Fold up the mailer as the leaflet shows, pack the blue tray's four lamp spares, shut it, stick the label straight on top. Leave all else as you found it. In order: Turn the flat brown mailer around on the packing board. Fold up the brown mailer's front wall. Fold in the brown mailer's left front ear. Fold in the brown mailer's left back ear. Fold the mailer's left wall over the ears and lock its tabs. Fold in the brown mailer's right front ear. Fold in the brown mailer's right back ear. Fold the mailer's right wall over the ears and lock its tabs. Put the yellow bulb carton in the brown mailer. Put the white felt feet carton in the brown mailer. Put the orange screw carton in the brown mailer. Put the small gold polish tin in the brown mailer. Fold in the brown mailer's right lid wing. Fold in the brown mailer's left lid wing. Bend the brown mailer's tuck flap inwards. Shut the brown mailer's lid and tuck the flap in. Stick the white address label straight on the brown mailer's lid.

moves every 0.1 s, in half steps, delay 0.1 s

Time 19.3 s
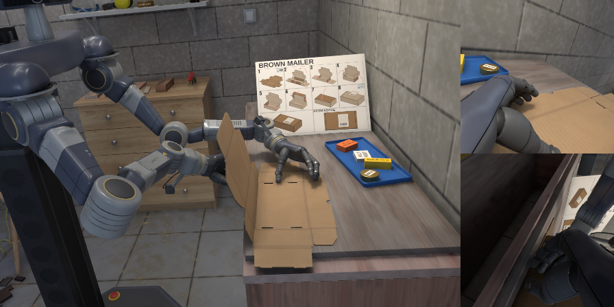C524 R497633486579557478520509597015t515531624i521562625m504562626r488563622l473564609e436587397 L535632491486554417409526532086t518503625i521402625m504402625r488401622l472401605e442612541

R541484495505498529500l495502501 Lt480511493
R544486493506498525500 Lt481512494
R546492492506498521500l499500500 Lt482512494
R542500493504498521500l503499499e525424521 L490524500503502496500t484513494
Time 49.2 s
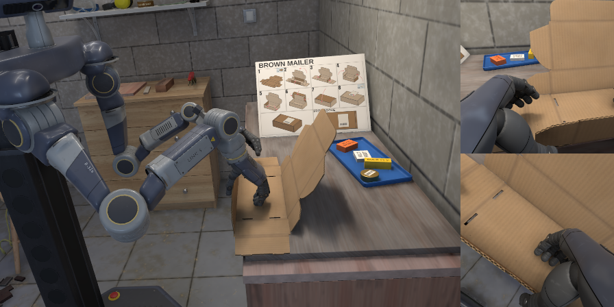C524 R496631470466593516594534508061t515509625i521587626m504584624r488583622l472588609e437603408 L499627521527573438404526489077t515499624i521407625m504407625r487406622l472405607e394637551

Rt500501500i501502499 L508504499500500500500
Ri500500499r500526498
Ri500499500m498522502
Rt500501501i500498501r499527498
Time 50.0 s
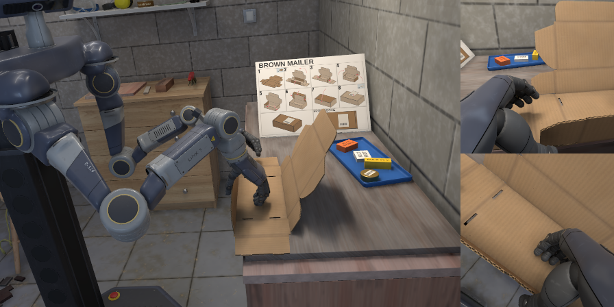C524 R496631470465593515594534508062t515507625i521586625m504584625r488585621l472588609e438603408 L499628522529573438405527488077t515499624i521407625m504407625r487406622l472405607e392637551

Rm498522501
R501544496
Rt500504500i500497500m500504501r499497502l500494500 L506504499
Rt501510499i499494500m500498500r499492501
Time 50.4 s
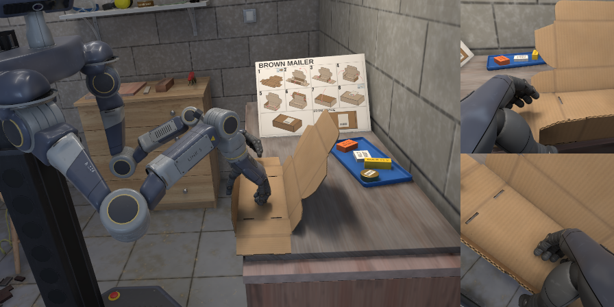C524 R496631470466593515594533508063t515508625i521586625m504586625r489590620l472588609e438603408 L500629522529573438405527488077t515499624i521407625m504407625r487406622l472405607e393637551

Rt501516499i499492500m500496500r499491501 L513504498500498502500
Rt500513499i500495500 L535500498497490504500
Rt500505500i500499500m500503501r499497502 L554494493493482503500
Rt500498500i500503500 L557490486489478502500
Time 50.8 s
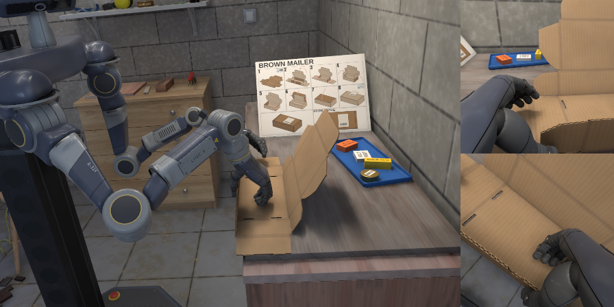C524 R498632470466593515594533509047t516517624i521578625m504579623r489580620l473582609e438603409 L505629521530572438405525483078t515500624i521407625m504407625r487406622l472405607e395637552

Rt500496500i500504500m500505502r499501502 L551488476489474502500
Rt499496500i500505500m500506502 L539488462487474504500t502497501
Rt499498500 L523490447487478506500
Rt499498500i500505500 L505496438486484508500t503497501
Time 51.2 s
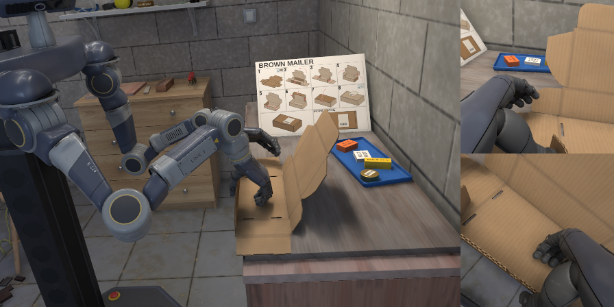C524 R498632470465593516594534509054t516510624i521579625m504580623r489579620l472582609e438603409 L515626515539568438409520464079t513501624i521407625m504407625r487406622l472405607e403636553

L489498437490492508500t503498501
Rt499499501i500506501 L477500447497496506500
L473502459504498503500t502500500
L478504474
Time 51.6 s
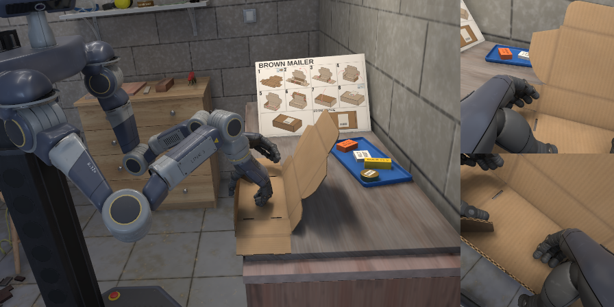C524 R498632470465593516594533509058t516506624i521579625m504580623r489579620l472582609e438603409 L513626503540567437410514458075t515497625i521407625m504407625r487406622l472405607e406635551

Rt499502500 L490502490t501502499
L514500515498500500500
Rm500505502 L532500540496502497500t500503499
L532500560501502494500
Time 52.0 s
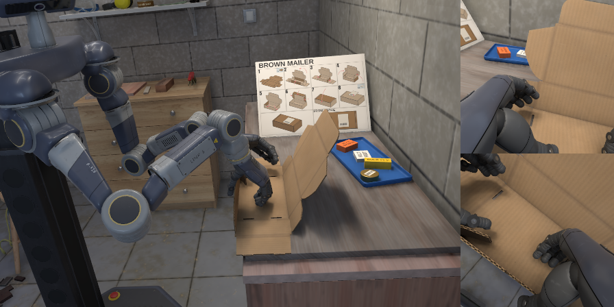C524 R498632470466593516594533509059t516506625i521580625m504580623r489579620l472582609e437603408 L513626503540567437410514458076t517498624i521407625m504407625r487406622l472405607e405635551

L521502565507506495500t499501500
L512506551505520505500
L512510537506532513500t499500500
L528522539515538517500
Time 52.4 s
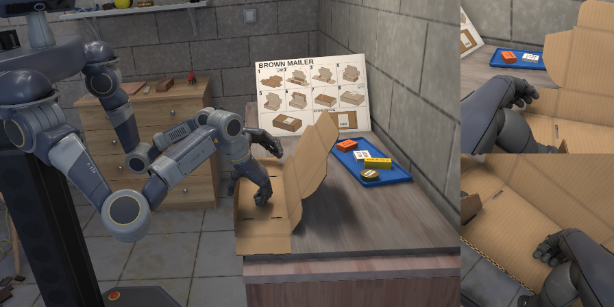C524 R498632470466593516594533509059t516506624i521580625m504580623r489579620l472582609e437603408 L517627515532569435406515469078t516500624i521407625m504407625r487406622l472405607e407635553

L541532546526540517500e582468543
L544534536528540515500
L538528517526540513500
L520520489521538510500
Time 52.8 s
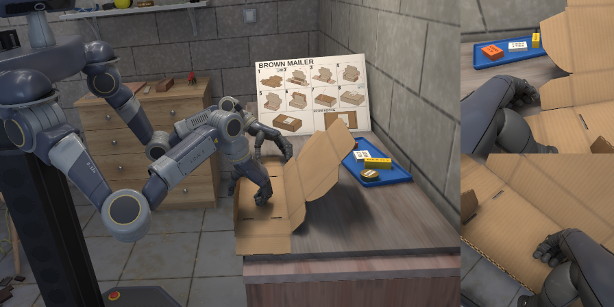C524 R498632470466593516594533509059t516506624i521580625m504580623r489579620l472582609e437603408 L524633524505582443400506500077t515500624i521408625m504407625r488407622l472405607e423629561

L499518471513534508500
L468512474505528507500r498497501
L442506482495524505500
L437500479483518503500r498503501
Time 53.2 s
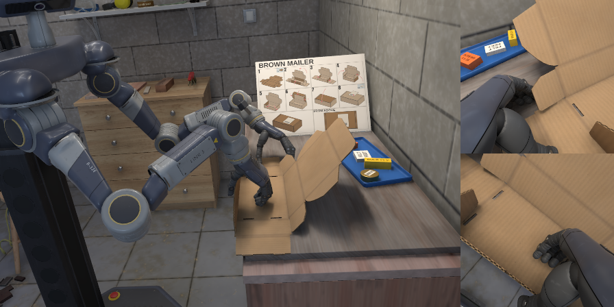C524 R498632470466593516594533509059t516506624i521580625m504580623r489579620l472582609e437603408 L521633522491586450403503522078t515500624i520406625m504407625r488402621l472405607e432623564

L442496472473514503500r498505501
L457494458467510504500r499504500
L469494442464506506500r500507501
L490492431468504507500r501507500
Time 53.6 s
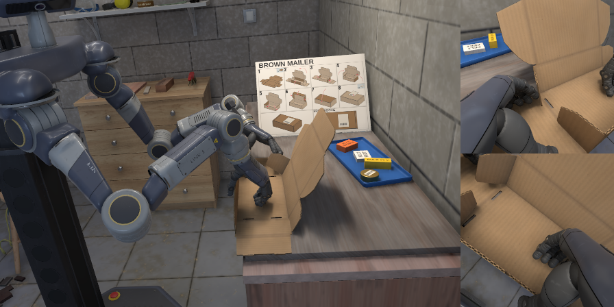C524 R498632470465593516594533509058t515506624i521579625m504580623r489579620l472582609e437603408 L511631515485574435405508530078t515500624i520406625m504407625r486405622l472405607e425628562

L508492432477502506500i501501500r501501500
L520492445487498504500r501499500
L521492459496494501500i501500500
L515494474500494500500i500499500
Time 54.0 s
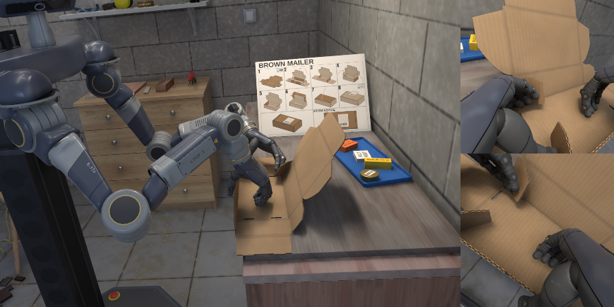C524 R498632470465592516594534509058t515506624i521579625m504580623r489579620l472582609e437603408 L513629502483563425405509529078t514501624i521408625m504407625r487408622l472405607e425628558

L506498491t501499501r500497500
L492504513500504500500l501501500
L479512539502508498500r500496499l501500500
L477516573513504498500
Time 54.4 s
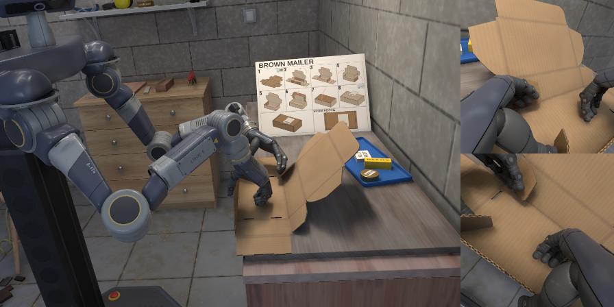C524 R498632470465592516594534509058t515506624i521579625m504580623r489579620l472582609e437603408 L512629502483564425405509529077t515499625i521407625m504407625r488407622l472406607e426628558

L480510590519498493500r500499500
L488490571514488476500r500501500
L491474543503484462500
L489472531498482455500
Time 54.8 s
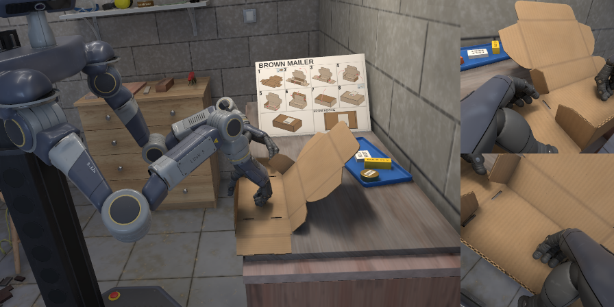C524 R498632470465592516594534509058t515506624i521579625m504580623r489579620l472582609e437603408 L509629518495572431405518526078t515500625i521407625m504407625r487405621l473405607e419630560

L487476530496482453500
L478488531496486453500
L471498529494488452500
L463508528494490452500
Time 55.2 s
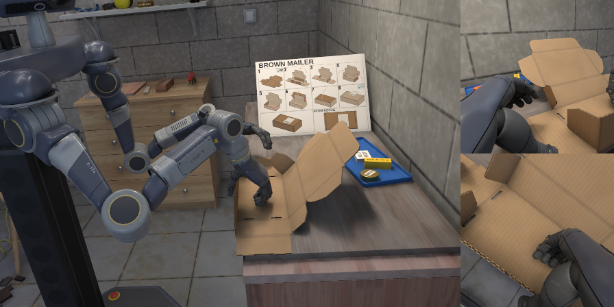C524 R498632470465592516594534509058t515506624i521579625m504580623r489579620l472582609e437603408 L506624525529566430415552514078t515500625i521407625m504407625r487406621l473405607e403635555

L463518528494490452500
L474534522495490457500
L489544514494490462500
L512532500496494477500
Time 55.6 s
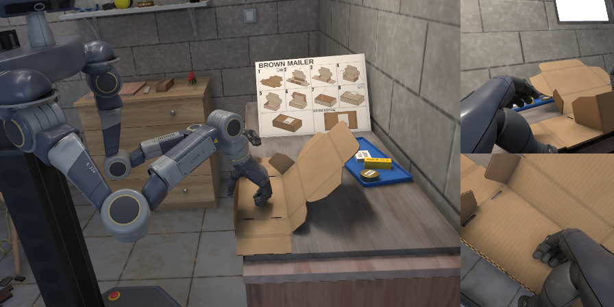C524 R498632470465592516594534509059t515506624i521579625m504580623r489579620l472582609e437603408 L500629531554549431437577505078t515500625i521407625m504407625r487406621l473405607e387636547

L528512491
L522502490500500498500
hold
Lt498497500
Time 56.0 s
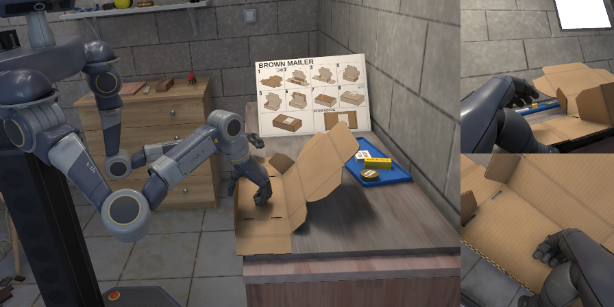C524 R498632470465592516594534509059t515506624i521579625m504580623r489579620l472582609e437603408 L504631530559544432442582502080t517502625i521407625m504407625r487406621l473405607e387636548

hold
L503500496498498502500t497503500i500494500m500494500r500494500l500495498
L504492501483492507500t497511498i500490500m500487500r500487500l499491495
L507486507467486515500t497512498
L510484510460484521500t499511497i500493499r500493500l499494497
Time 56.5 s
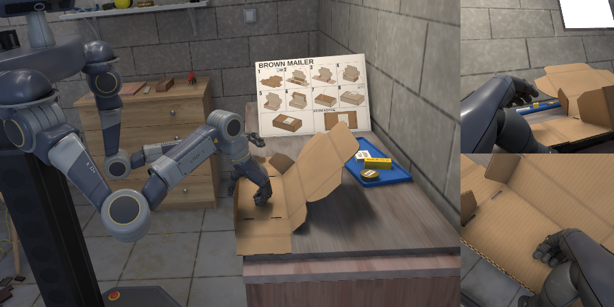C524 R498632470465592516594534509059t515506624i521579625m504580623r489579620l472582609e437603408 L504631530559542431440580497090t515506624i521401625m504401625r487400622l473402606e386636547

L512488512457484523500t501503499
L514494513457488525500
L518500511457492527500t502497501l500498499
L520504512456492529500t502496501
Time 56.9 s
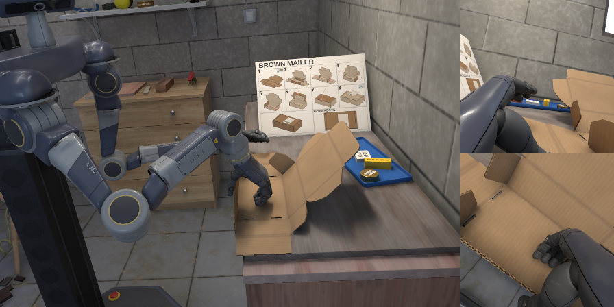C524 R498632470465592516594533509059t515506624i521579625m504580623r489579620l472582609e437603408 L507628533561529426430563467096t513516621i521396625m504394625r487393622l472396603e383636546

L521506510456494529500t502496502
L526500502458498531500t502495502
L534496492466506533500
L551492476483520529500
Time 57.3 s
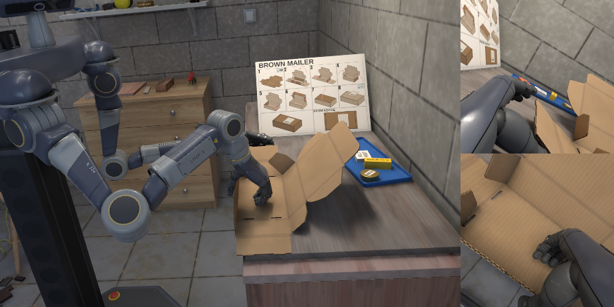C524 R498632470465592516594534509059t515506624i521579625m504580623r489579620l472582609e437603408 L511628535558518421420532448096t514514622i521396625m504394625r487393622l472396602e385636548

L567492467498534524500t503497501
L574492462506542521500e620484555
L570492459507544519500t503497500e624470558
L562492456503544519500
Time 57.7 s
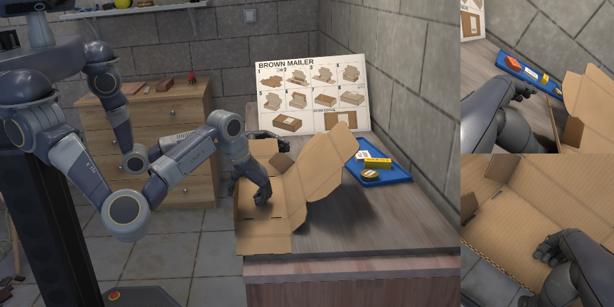C524 R498632470465592516594533509059t515505624i521579625m504580623r489579620l472582609e437603408 L523626528535522409406513467096t514512623i521396625m504394625r487393622l472396602e406635556

L555492451499546518500t503497500
L547492449495546515500t504498501
L541494450493544515500t504497501
L528496456492536513500t504498501
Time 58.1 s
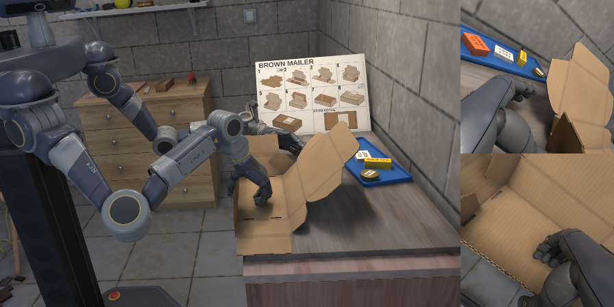C524 R498632470465592516594533509059t515505624i521579625m504580623r489579620l472582609e437603408 L534625518498524403400500502096t515510623i521396625m504394625r487393622l472396602e432623564

L515500462488528510500
L506504465488524508500t502498500
L505502472491518507500
L502500486495508503500t500498500
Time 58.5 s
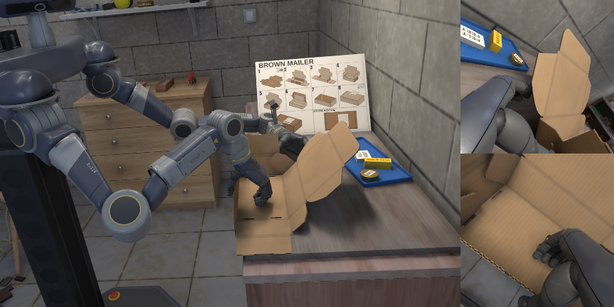C524 R498632470465592516594533509058t515505624i521579625m504580623r489579620l472582609e437603408 L537624509472514405404494528096t517511623i521396625m504394625r487393622l472396602e450608561

hold
Lt500498501
hold
Lt500497501
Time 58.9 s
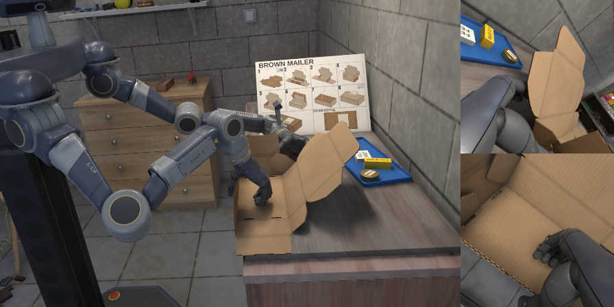C524 R498632470465592516594534509058t515505624i521579625m504580623r489579620l472582609e437603408 L537624508468512406405494531096t517510623i521396625m504394625r487393622l472396602e453604560

Lt499498500
L501502496
hold
L498502498t499492503i500503501m500504500r500503500l500502501
R490536498500502510500 L484498499506502501500t499493502i500505501m500505500r500510500l501507504
L468494498512502502500m500505500r500505500
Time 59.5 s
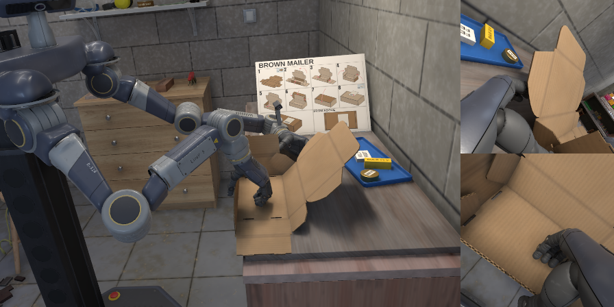C524 R498632470465592516594534509058t515505624i521579625m504580623r489579620l472582609e437603408 L537624507468512406405493531096t516509623i521396625m504395625r487394622l472396602e453604560

R489536496500500510500 L458490497514502500500i500502500m500505500r500505500
R489536496501500508500 L456488494514504500500i500494498m500505500r500503500l500502501
R490536498501502508500 L460488495512504502500t501488501i500499500r500503500
R490538498501502508500 L463490494512504502500t502469500i500509502m500507501
